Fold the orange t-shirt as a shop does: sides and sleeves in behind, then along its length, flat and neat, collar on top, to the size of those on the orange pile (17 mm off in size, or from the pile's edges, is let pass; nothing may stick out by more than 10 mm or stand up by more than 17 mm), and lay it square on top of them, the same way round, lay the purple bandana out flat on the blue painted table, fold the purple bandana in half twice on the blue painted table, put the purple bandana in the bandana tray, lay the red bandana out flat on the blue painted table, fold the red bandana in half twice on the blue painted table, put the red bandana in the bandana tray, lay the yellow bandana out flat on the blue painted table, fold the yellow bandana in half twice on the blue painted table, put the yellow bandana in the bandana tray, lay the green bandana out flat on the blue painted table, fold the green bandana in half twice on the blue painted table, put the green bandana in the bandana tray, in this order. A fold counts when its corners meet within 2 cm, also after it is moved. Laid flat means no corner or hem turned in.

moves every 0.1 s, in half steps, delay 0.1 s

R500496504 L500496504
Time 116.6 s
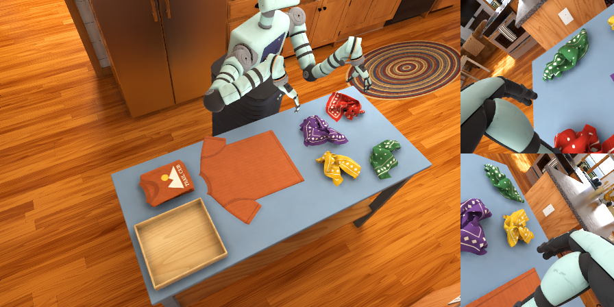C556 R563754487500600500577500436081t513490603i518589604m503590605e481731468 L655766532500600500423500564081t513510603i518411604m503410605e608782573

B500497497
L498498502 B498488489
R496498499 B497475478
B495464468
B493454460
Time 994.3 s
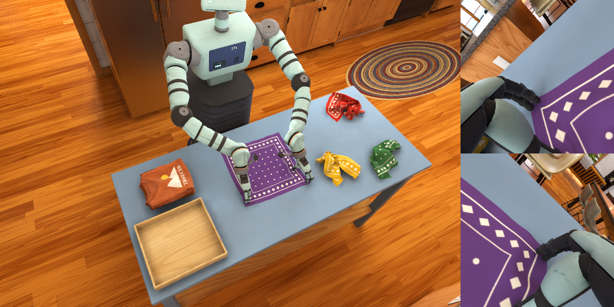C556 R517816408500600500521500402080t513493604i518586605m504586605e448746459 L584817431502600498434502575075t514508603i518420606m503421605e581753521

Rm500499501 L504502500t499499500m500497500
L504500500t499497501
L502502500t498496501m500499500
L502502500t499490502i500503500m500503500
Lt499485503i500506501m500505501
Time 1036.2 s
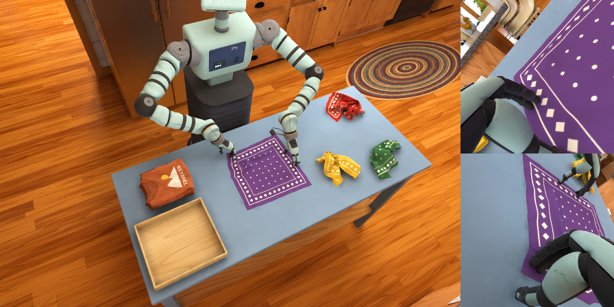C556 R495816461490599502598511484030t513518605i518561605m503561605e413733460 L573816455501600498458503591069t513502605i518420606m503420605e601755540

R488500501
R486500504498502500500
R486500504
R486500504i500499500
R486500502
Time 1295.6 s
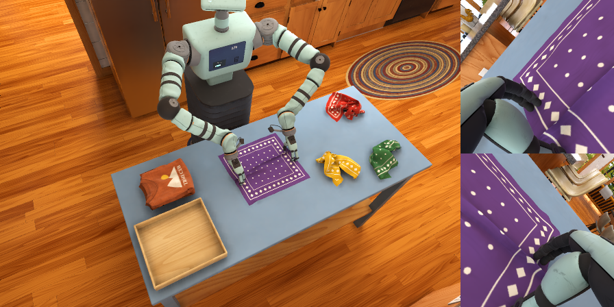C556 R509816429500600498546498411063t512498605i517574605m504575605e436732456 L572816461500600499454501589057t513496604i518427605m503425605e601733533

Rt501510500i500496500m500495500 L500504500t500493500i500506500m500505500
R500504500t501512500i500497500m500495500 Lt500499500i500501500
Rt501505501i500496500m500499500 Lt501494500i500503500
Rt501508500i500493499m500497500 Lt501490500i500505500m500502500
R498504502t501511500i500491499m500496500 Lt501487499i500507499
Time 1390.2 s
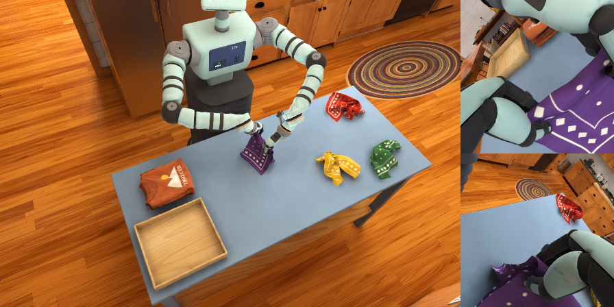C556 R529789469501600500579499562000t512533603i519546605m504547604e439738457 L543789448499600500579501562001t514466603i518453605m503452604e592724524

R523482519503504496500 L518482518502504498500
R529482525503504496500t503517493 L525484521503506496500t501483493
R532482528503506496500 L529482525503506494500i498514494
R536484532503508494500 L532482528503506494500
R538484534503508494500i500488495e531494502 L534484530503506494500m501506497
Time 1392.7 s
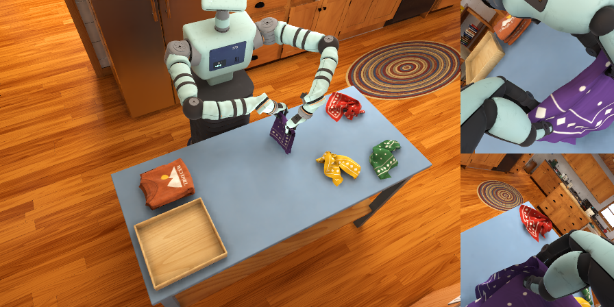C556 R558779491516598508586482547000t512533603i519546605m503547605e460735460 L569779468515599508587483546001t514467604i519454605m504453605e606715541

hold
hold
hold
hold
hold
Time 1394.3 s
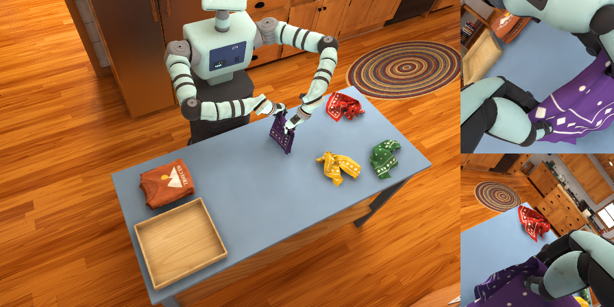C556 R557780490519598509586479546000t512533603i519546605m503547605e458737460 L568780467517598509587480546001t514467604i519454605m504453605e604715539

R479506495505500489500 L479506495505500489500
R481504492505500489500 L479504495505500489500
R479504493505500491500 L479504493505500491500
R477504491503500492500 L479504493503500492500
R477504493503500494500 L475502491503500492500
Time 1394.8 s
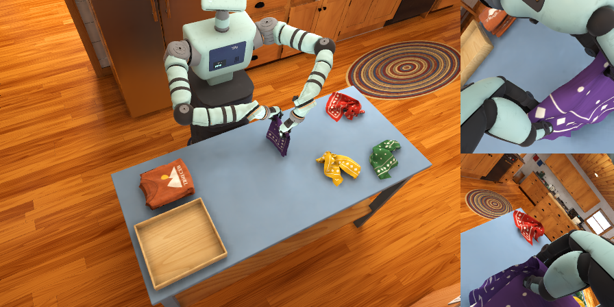C556 R552782488528595514584469545000t512533603i519546605m503547605e450743459 L564782465526596513584471545001t514467604i519454605m504453605e599713533

R475502491503500494500 L472500489503500494500
R472500489503500494500 L472502489501500494500
R470502490503500494500 L472502489501500494500
R470502490503500494500 L470500488503500494500
R472502487503500496500 L470500488503500494500e467496474
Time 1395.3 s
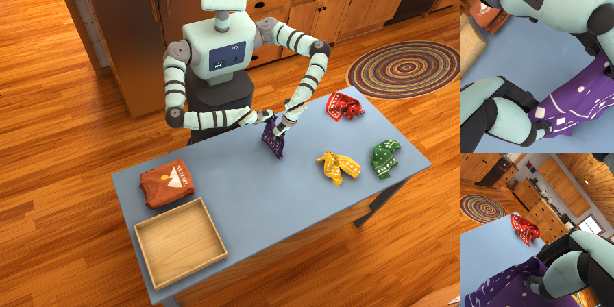C556 R546783485534593516582462544000t512533603i519546605m503547605e440749459 L557783462533593515582464544001t514467604i519454605m504453605e593713526

R472504489503498496500 L472502489501500496500e469500474
R475506491501500494500 L475504491501500496500e471502477
R475506491501500494500 L475506491501500494500e471508477
R475508491503500496500 L475508491501500494500e469510476
R477510493503500496500 L475510491501500496500
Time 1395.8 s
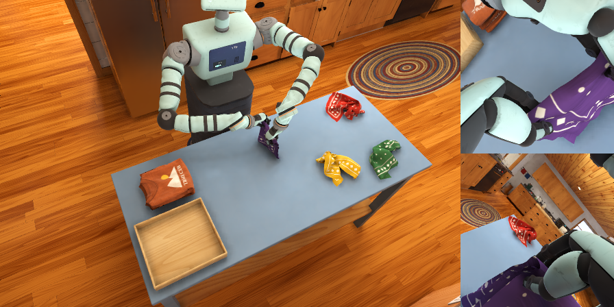C556 R538785481539590519579457543000t512533603i519546605m503547605e431754461 L550785458538591518580458543001t514467604i519454605m504453605e585712520

R477510491501500496500 L477510491501500496500
R477510491501500496500 L477512493501500496500
R479512493501500496500 L477512493501500496500
R479516493501500496500 L479512491501500494500
R477516493503500496500 L479516493501500494500
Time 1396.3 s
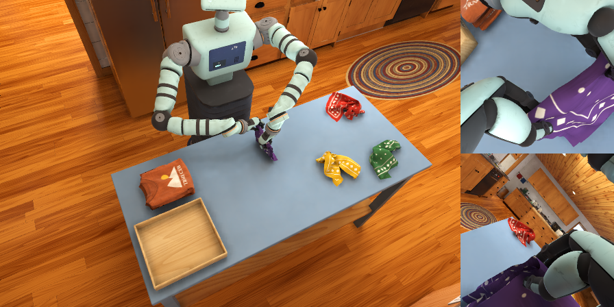C556 R532788478543588521577452542000t512534603i519546605m503547605e424759464 L543789455541589520578454542001t514467604i519454605m504453605e577715515

R477518493503500496500 L477518493501500496500
R477520493501500496500 L477520493501500496500
R477522495501500496500e482518514 L477522495501500496500
R477524497501500496500e482518516 L477522497501500496500
R479524497501500496500e484522518 L479522497501500496500
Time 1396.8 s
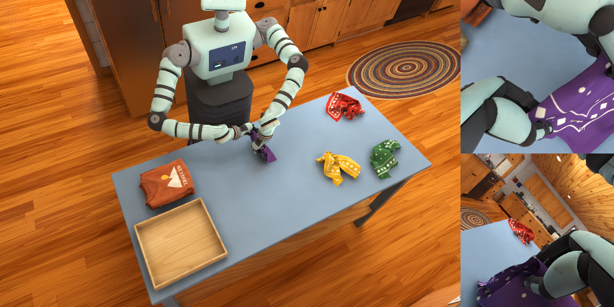C556 R526794476547585523575448540000t512534603i519546605m503547605e418765469 L537795453546586522576449541001t514467604i519454605m504453605e568720511

R481524496501500496500e488522518 L481524496
R481524496 L481524496500500496500
R484524498502500498500 L484522498501500496500
R484524498501500496500 L484524498
R484526498 L484526498500502498500
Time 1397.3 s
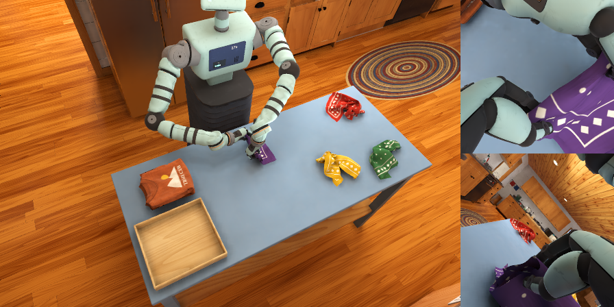C556 R520802474550583524573444539000t512534603i519546605m503547605e414771473 L531802451549584524574446541001t514467604i519454605m504453605e560726508

R486526500502500498500 L484526500500502496500
R486526498502500498500 L486526500501500496500
R486526498502500498500 L486526500
R488522499500500498500 L488520499500500498500
R490518501500500498500 L490516499500500498500
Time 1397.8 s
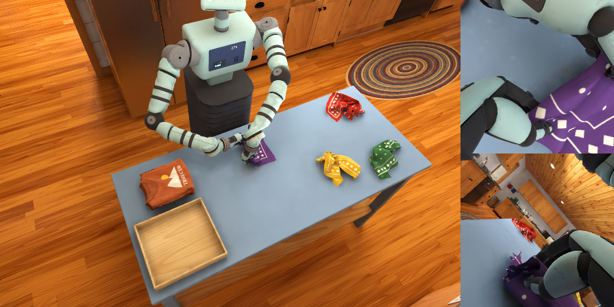C556 R516810473552581526571442539000t512534603i519546605m503547605e412776478 L527810450551582525572443539001t514467604i519454605m504453605e552733507

R494512501 L494512501500500498500
R496506502 L498506502
R498502502500500500500 L499502504
hold
L502498504
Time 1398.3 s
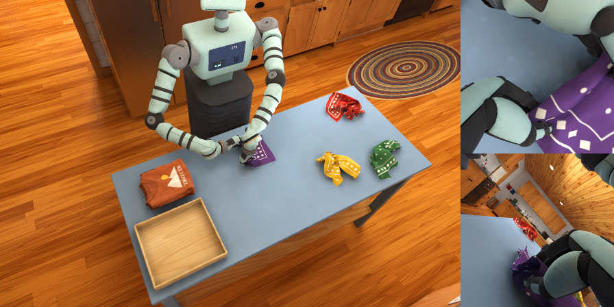C556 R514813472553580526571441539000t512534603i519546605m503547605e411778480 L525813449552582525572442539001t514467604i519454605m504453605e548737507

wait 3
R504496503
hold
hold
R502498502
hold
hold
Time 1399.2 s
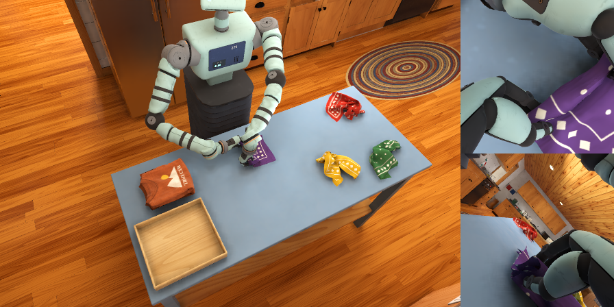C556 R514813472553580526571441539000t512534603i519546605m503547605e412778480 L525813449552582525572442539001t514467604i519454605m504453605e548737507

hold
R498498502498500502500t502515494i498489496m500495497 L502498498t501484493i498512495m500505498
R496498500497500504500t502507498i498495498m500498499 L503496494500500502500t500492497i498505498m500502499
R496496500497500506500t501496501i499503500m500504500 L503496496499500504500t499503500i499496500m499496500
R498494500497500508500t501495501i499504500 L500494500497500506500t499504501m499497501
R498492502495500509500t501489501i500510500m500510500 L500490502495500509500t498511501i499490500m499491501
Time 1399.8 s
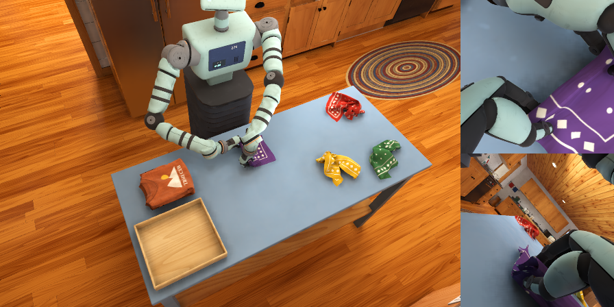C556 R514813472551582524572443539001t512533604i518547605m503547605e411777479 L525813448551582525572443539002t514467604i518453605m504452605e547738507

R498490502495500509500t500494501i500505501m500503501 L500490502495500509500t499506501i500495501m500497501
R498490500495500509500t500492500i500507500m500506500 L498490502495500511500t499508500i500492500m500493500
R496490500495500511500t500498500i500502500m500502500 L496490500494500513500t500501500i500499500m500499500e518490500
R496488500494500515500t500493500i500507500m500507500 L494488501494500513500t500506500i500494500m500494500
R494486499492500517500t500498500i500501500m500502500e501460472 L496486500492500515500t500501500i500499500m500499500
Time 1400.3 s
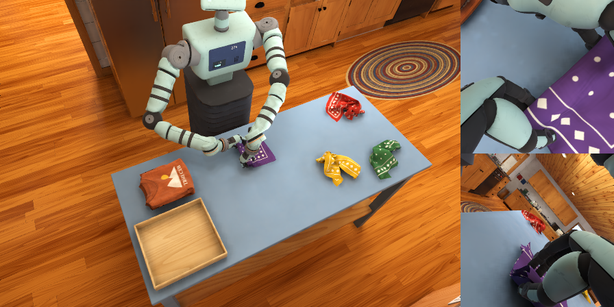C556 R513812471543588521577452542020t513523605i518556605m503555605e410772476 L524812447543588521577452542020t512477605i518444605m503444606e553736507

R494484499490500517500t500493500i500506500m500506500 L494484501490500519500t500507500i500494500m500494500
R494484499490500519500t500498500i500501500m500501500 L494482501491500521500t500501500i500499500m500499500
R492482499489500524500t500493500i500507500m500507500 L494482499491500523500t500507500i500494500m500494500
R492482499489498526500t500498500i500502500m500502500 L492484499489500524500t500501500i500499500m500499500
R492484497487498526500t500493500i500507500m500507500 L490484499487500526500t500506500i500494500m500494500
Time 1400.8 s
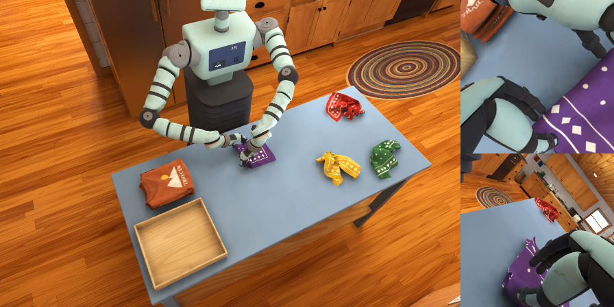C556 R510809470526596512584471545031t512517605i518561605m503561605e410760468 L522809446526596513584471545029t512481605i518440606m503440606e562734509

R490486497487500528500t500492500i500507500m500507500 L492486497485498528500t500509500i500491500m500491500
R492488499487500528500 L494490499487498528500
R494492499487500524500 L494494501489500526500
R494498499489500522500 L494498499489500522500
R492502499490500519500 L492502499490500519500
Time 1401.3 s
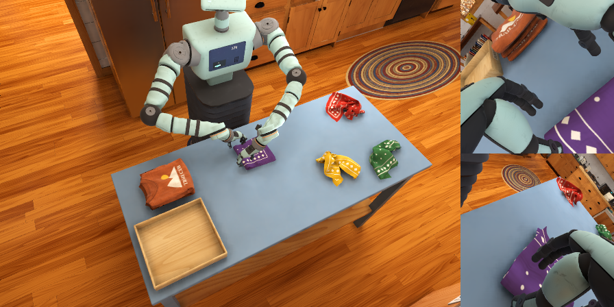C556 R507806468504600502588495547048t512509605i518569605m503569605e416748462 L518806444504600503588495548047t512490605i518430606m503430606e572739513

R492506499494500515500 L492508499492500515500
R492508499495500511500 L492510499493500511500
R492510499495500509500 L492510499495500509500
R492510499497500506500 L492510501497500506500
R494510499499500504500 L492510501
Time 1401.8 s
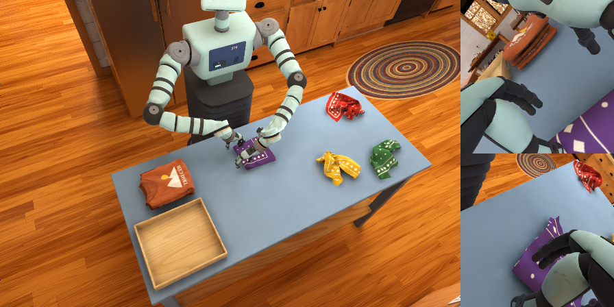C556 R504809467489599494588513547050t512508605i518570605m503570605e419745461 L516809443489599495587512547050t512492605i518429606m503429606e574747516

R494510499498500502500 L494510501498500502500
R494508499 L494508501
R496508500 L496506500
R498506500 L498506500
R498504500 L498504502500500502500
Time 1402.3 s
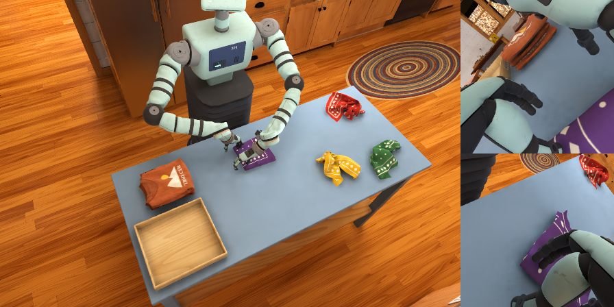C556 R502812466487599493587515546050t512508605i518570605m503570605e419746461 L514812442487599494587515547050t512492605i518429606m503429606e572750516

R498504502 L498504502
R500504502 L498504502
R500502502
L500498504
R498500502498500502500 L500498504
